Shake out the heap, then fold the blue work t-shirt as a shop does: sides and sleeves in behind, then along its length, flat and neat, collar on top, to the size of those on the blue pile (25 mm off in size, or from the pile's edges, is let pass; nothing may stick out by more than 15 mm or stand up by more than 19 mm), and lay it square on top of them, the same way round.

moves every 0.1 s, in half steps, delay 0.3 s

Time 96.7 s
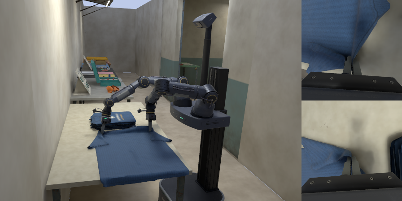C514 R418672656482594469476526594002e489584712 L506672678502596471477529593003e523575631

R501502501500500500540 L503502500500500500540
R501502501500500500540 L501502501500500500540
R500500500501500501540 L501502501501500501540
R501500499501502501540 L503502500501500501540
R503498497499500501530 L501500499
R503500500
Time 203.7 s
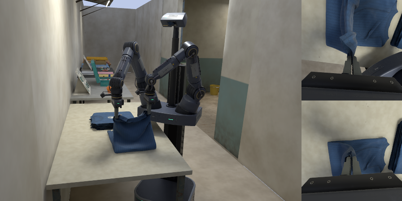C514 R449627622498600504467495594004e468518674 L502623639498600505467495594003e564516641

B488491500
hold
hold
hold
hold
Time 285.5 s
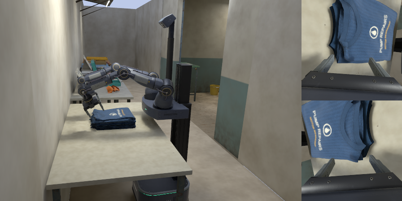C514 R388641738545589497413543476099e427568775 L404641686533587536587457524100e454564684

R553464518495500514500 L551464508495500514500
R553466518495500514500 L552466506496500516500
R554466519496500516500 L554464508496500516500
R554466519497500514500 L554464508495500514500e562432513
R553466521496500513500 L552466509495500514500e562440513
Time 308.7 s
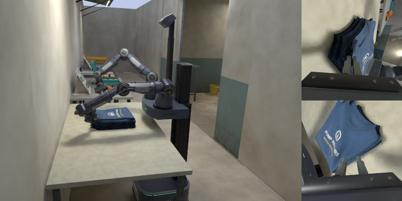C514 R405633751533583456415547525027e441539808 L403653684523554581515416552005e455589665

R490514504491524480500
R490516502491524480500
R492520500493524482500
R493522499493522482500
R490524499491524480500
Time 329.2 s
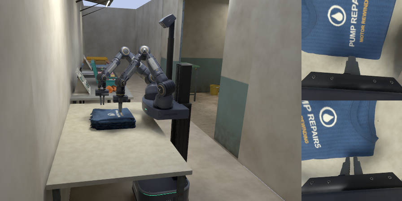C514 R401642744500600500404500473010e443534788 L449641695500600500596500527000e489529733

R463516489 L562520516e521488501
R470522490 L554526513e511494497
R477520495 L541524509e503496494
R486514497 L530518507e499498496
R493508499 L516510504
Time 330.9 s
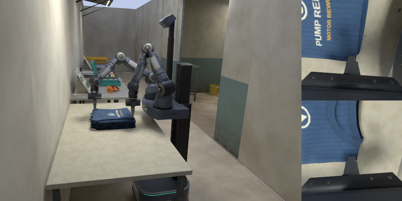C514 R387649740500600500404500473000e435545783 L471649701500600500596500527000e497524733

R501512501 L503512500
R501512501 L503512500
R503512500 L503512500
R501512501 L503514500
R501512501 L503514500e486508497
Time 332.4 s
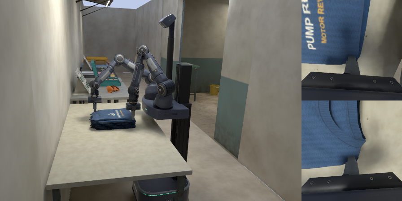C514 R387657741500600500404500473000e432550782 L471657701500600500596500527000e488527729

R503490500 L503498500
R503476500 L503496500
R503456500 L503490500
R506446500 L501486501
R521442504 L501484501
R540450508 L503482500
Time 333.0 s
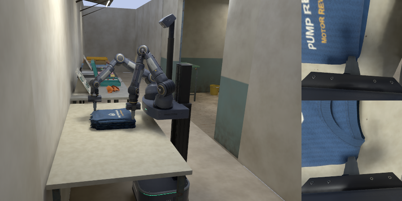C514 R387654741500600500404500473000e433549782 L471656701500600500596500527000e488527729

R555462512 L503480500
R568476516 L503480500
R574490519 L500482500
R575496517 L500482500e521496512
R577498519 L500482503e520496514
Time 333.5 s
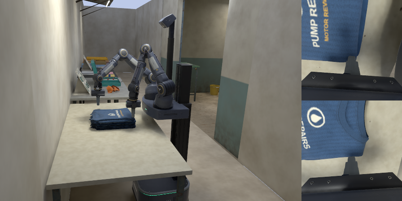C514 R395642743499600500404499473000e440538786 L472652701500600500596500527000e493525731

R577500519 L501484504e519496512
R577500519 L499488507e516496510
R578502517 L497492509e516500510
R577500519 L497492511e514502511
R577500519 L496494513e513502513
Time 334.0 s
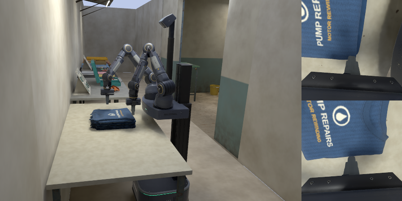C514 R414641748499600500404499473000e448528791 L471647701500600500596500527000e498523733

R574500519 L496498516e509504514
R577502519 L495500517e509504514
R577502519 L495498520e509504514
R574506516 L495498520e510504513
R567514515 L495500517e509504511
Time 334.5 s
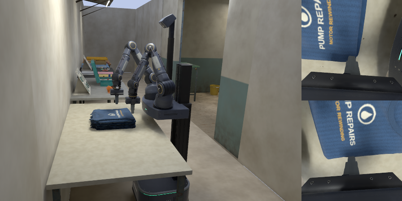C514 R434641753499600500404499473000e457521793 L470646705500600500596500527000e502523737

R558522512 L495500514e507506510
R544522509 L497500511e506504508
R531518505 L497500509e503502506
R517510503 Le500500503
hold
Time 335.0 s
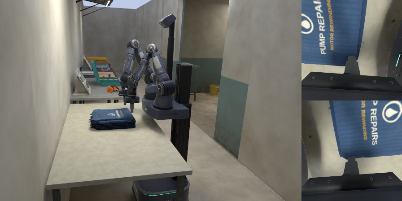C514 R450644756499600500404499473000e463517792 L468645709500600500596500527000e504525740

hold
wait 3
R500504500 L501506501
R501508501 L501510501
R503510500 L501512499
R503510500 L501512499
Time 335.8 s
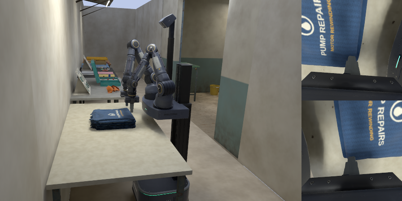C514 R453646757500600500404500473000e463517790 L468645710500600500596500527000e505525741

R503510500 L501514499
R503512500 L503512500
R503512500 L503512500
R504512501 L503512500
R504512501 L503512500
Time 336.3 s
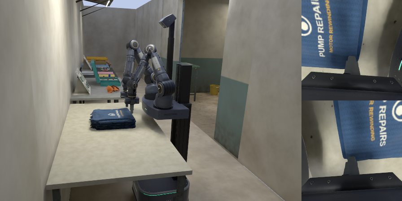C514 R453648757500600500404500473000e462518787 L468648710500600500596500527000e502526740

R504512501 L503512500
R503512503 L503512500
R503512503 L503512500e490508502
R504512501 L503512500
R504512501 L503512500
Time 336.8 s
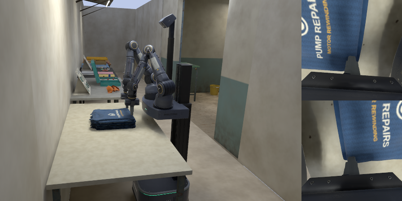C514 R454651757500600500404500473000e460519784 L468651710500600500596500527000e499527739

R504512501 L503512500
R504512501 L504512501
R504510501 L504512501
R504510504 L504510501
R504510501 L501510501
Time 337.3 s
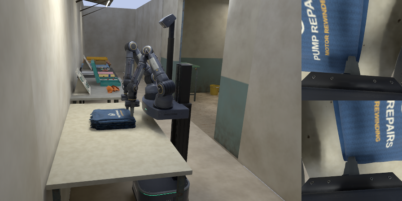C514 R455654758500600500404500473000e459521780 L469654710500600500596500527000e496528739

R503510500 L501508501
L500508500
R500508500 L501506499
L501506499
R501506499
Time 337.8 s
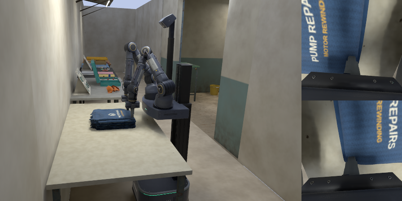C514 R455656758500600500404500473000e458522776 L469656710500600500596500527000e494529739

hold
hold
hold
hold
R500496500 L501496501
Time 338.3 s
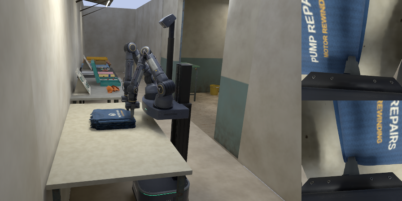C514 R455657758500600500404500473000e458522775 L469657710500600500596500527000e493530738

R500488500 L501488501
R503478500 L501478499
R503472500 L501472499e530488510
R501466499 L500468500e534488511
R501466496499500499500 L499468504501500501500e534486508
R503476486494500497500 L496476510507500501500
R504486479489500497500 L493484516511500503500
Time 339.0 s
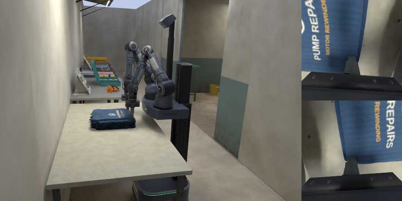C514 R455653758500600500404500473000e460520781 L469653710500600500596500527000e497528739

R504492473487500496500 L492492520513500504500
R505494472487500496500 L492496523513500504500
R507502470 L492502526
R508510472 L492508526
R507512476 L495510523
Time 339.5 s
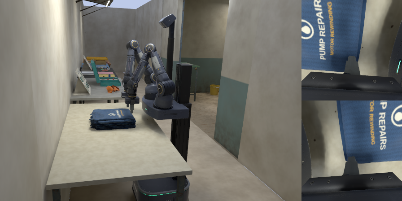C514 R456647755502600494404500473000e462518790 L468647713498600506596500527000e502523736

R503510483 L496510516
R501512490 L499512507
R501516496 L500516503e486510503
R503518500 L503518500e484510502
R504518501 L503518500e484510499
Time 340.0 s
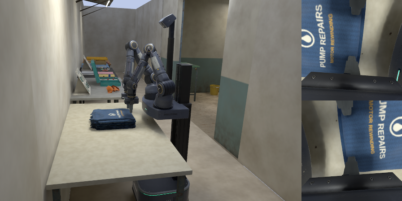C514 R457649748503599490404500473000e460519786 L466649719497599510596500527000e501524737

R506516500 L504516499e484508496
R506514503 L504516501e486506497
R504514501 L504514501e486506497
R504514501 L504514501e489506497
R506512500 L506512500e489506497
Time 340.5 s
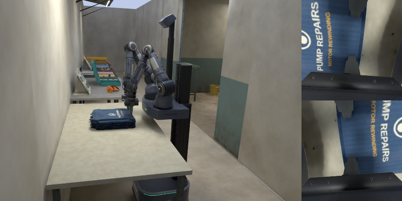C514 R458653748503599490404500473000e458521780 L466653719497599510596500527000e497526737

R507510501 L506510500e491504497
R503510500 L503508500e491504497
R501508499 L500508500e493504499
R500506500 L500506500e493504499
R501506499 L501506501e496502499
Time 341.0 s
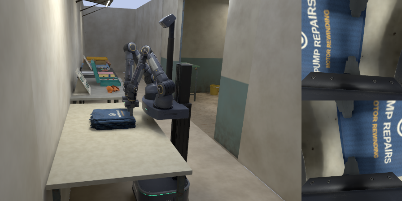C514 R459656748503599490404500473000e457523775 L467656719497599510596500527000e494528736

Le496502499
hold
L501502499
hold
R500502500 L501500499
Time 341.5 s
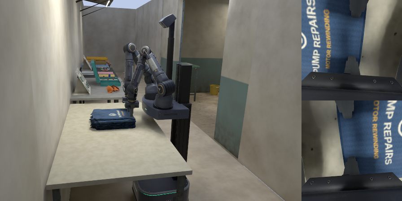C514 R459657748503599490404500473000e457523774 L467657720497599510596500527000e493528736

R500492500 L501490499
R500476500 L501474499
R500456503 L500454497e547476506
R499438504 L499436496e562470508
R490428502499500499500 L491426492501500501500e564468498
R480420500497500500510 L483420483503500500510e556470488
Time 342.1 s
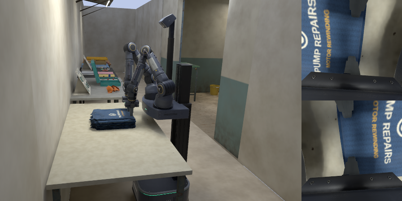C514 R458655748503599490404500473000e458522777 L467655719497599510596500527000e495527736

R467420499496500499507 L474422475504500501507e542474480
R460420498496500499509 L467422471504500501509
R455422498494500497500 L463424469504500501500
R453424496494500497507 L459424468504500501511e514482472
R453424496494500497500 L459422468506500503500e510484473
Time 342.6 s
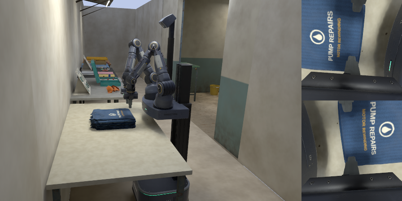C514 R454636749503599488404500473000e467515800 L463636716497599512596500527000e510519734

R453422496494500500503 L460422467507500501500e507486473
R455422498494500500500 L464424468506500500500
R455424498496500499503 L461424468504500501505
R456424496494500497500 L461424468504500501500
R453422496494500497503 L461422468506500503503e491492472
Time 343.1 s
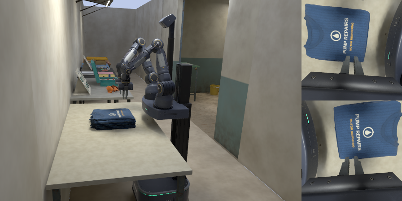C514 R442616748504599484404500473013e476513810 L453615708495598517596500527011e514514727

R458430498496500499500 L464430471504500501500e488494478
R462434499496500499500 L467436474504500501500e486496478
R472448498496500499500 L474448478504500501500e487498479
R480462497497500500500 L483462486504500501500
R487478499 L491478492
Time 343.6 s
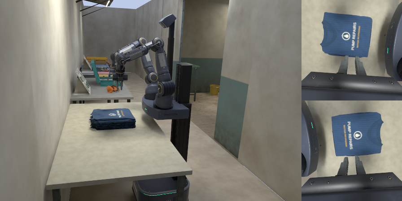C514 R431596747506598479404500473019e479512812 L443596700494598521596500527019e513511719

L497492497
hold
hold
L501516496499500499507
L498534490496500499518
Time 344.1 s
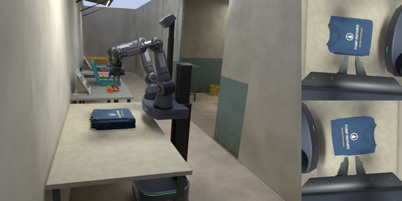C514 R425587747506597477404500473019e478513812 L439587696494597523596500527019e511511716

L496554484494500500500
L496566482493500499523e465516513
L494580477491500497500e454522516
L494590475490500499514e446526515
L494592475490500499500e445528511
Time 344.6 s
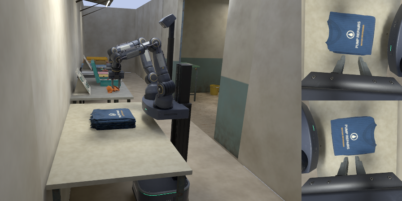C514 R425587747506597477404500473019e478513812 L438595694494598521596500527044e508512716

L494592472489500497514e444532509
L493590473489500497500e442536505
L493590473490500499514e443540504
L494592475490500499500e442544502
L494590475490500499514e441546501
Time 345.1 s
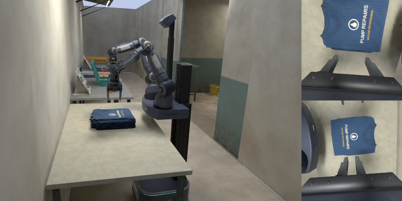C514 R425587747506597477404500473019e478512812 L436618687497599512596500527078e494519719

L493590473490500499500e441550498
L494588475490500499505e445552496
L497586480493498499500e450552494
L497574489496500499500
L500560494497500500500
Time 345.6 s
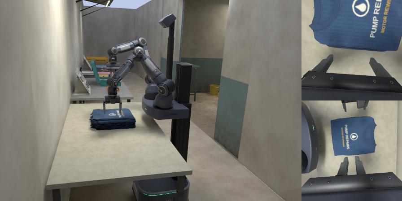C514 R425587747506597477404500473019e478512812 L434642681499600503596500527110e479530720

L500542500
L501526504
L500514506
L499504507
L499502507
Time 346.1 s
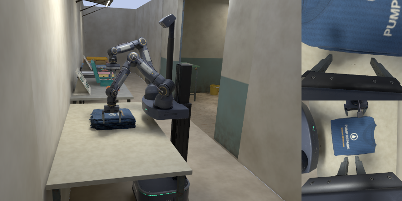C514 R425587747506597477404500473019e478513812 L433658679500600500596500527110e469541717

L500500508
L500500508
L500500508
L500500508
L499500507
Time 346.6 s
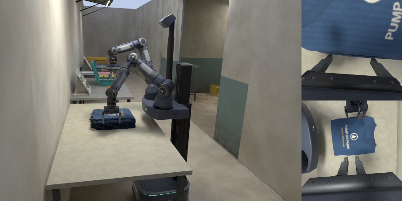C514 R425587747506597477404500473019e478513812 L432659680500600500596500527110e468542718

L500500506
L501500504
L501500504
hold
hold
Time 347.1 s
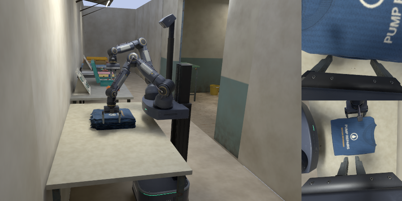C514 R425587747506597477404500473019e478513812 L432659682500600500596500527110e469542719

hold
L501500501
L501500504
L500500506
hold
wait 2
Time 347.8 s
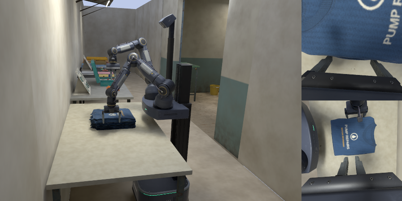C514 R425587747506597477404500473019e478513812 L432659683500600500596500527110e469542720

hold
R503500500500500500540 L506498489e497502500
R503500500500500500540 L507492479e498496493
R501500499500500500540 L510476479e508484491
R501500499500500500540 L510456484e521472495
R503500500500500500540 L510436493e533462504
R503500500500500500540 L508426497e538460509
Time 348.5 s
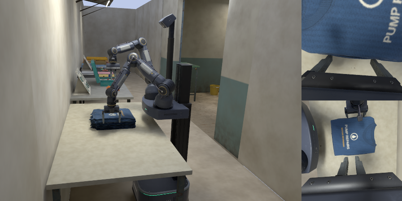C514 R425587747507597477404500473019e478512812 L432658681500600500596500527110e469542720

R503500500500500500540 L510422507503500500500e544458509
R501500501500500500540 L510424513504500501500e547458506
R503500500499500501540 L510424515507500501500e548458505
R503500500499500501540 L510422518507500501500
R503500500500500500540 L509424520507500501500
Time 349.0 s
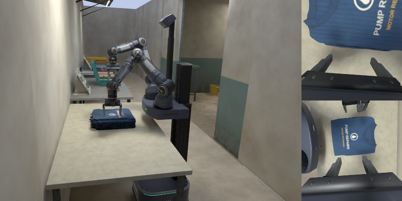C514 R425587747507597477404500473059e478513812 L434642680500600501596500527110e477533720

R501500501500500500540 L509424520506500503500
L509424517507500501500e548470502
L509426517506500500500
R501500499 L509424517506500500500
L510424518507500501500
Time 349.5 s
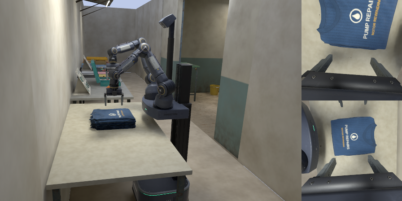C514 R425587747507597477404500473099e478513812 L436622684498600507596500527110e490522720

L510424518507500501500e544476495
L507424518507500501500e540480497
L507430518506500503500e535484495
L509440514504500501500e532486493
L507452510504500501500e523490494
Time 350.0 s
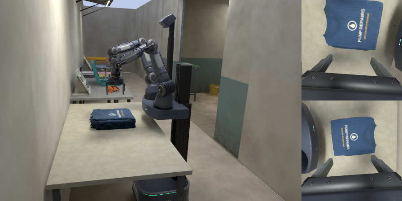C514 R425587747506597476404500473110e478513812 L438603689497599512596500527110e502515720

L506466508
L503482506503500500500
hold
hold
hold
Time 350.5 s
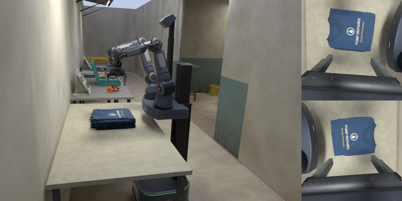C514 R425587747506597476404500473110e478512812 L440588692495599516596500527110e510512718

L500516500
L500534500497500500500
L499554499496500499500
L497568500494500497500e471518519
L496582501493500499500e461524523
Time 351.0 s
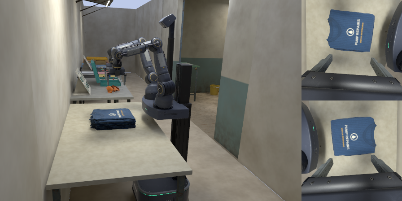C514 R425587747506597476404500473110e478512812 L440588693495598517596500527110e510512718

L496590501493500499500e458526523
L494594500493500499500e455528520
L494596500493500499500e451532519
L494594500493500499500e451536519
L496592499493500499500e451538516
